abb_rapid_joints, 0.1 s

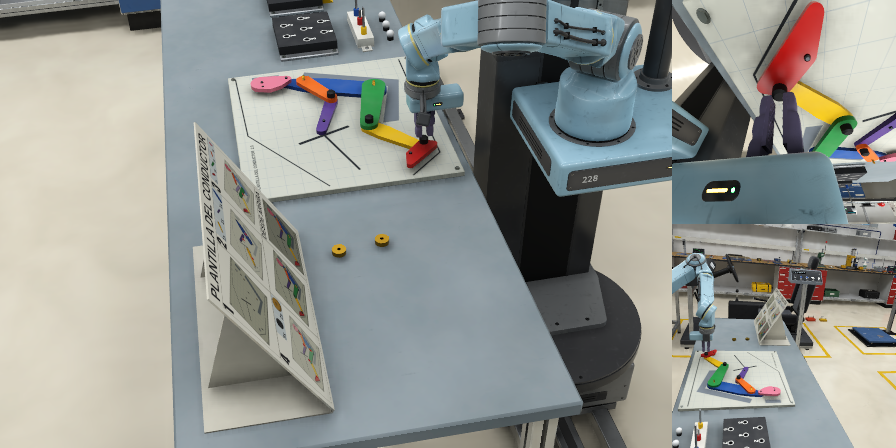R joints 44 59 -74 138 61 67 -12, 19 -337 62, 0 0 -100, 0 -100 0, 11. Torso joints 514. Base. Camera 1469 -710 1061, -76 10 -64, 17 98 -5
MoveAbsJ [43.6,59.2,-73.7,138.3,60.9,66.7,-12.4], vmax, fine, tool0;
g_MoveTo 10.7;
Set_torso [513.7];
Set_base [0.0,0.0,0.0];

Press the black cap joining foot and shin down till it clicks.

MoveAbsJ [43.7,59.2,-73.5,139.1,61.7,66.4,-13.4], vmax, fine, tool0;
g_MoveTo 0.1;
Set_base [-0.1,0.0,0.0];
